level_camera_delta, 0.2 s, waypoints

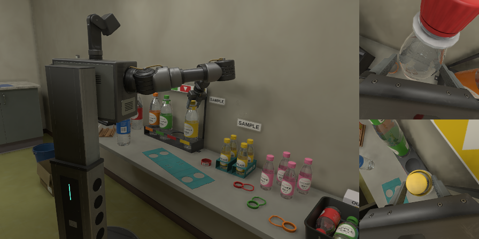R 97 330 1530, -22 86 46, 90 0 43, 63. L -347 421 1919, 41 67 61, 83 0 -55, 110. Base. Camera 629, 1 27 96, 100 -4 0

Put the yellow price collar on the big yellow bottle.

R500501500500500500497 L502508504500500500500 B500500500
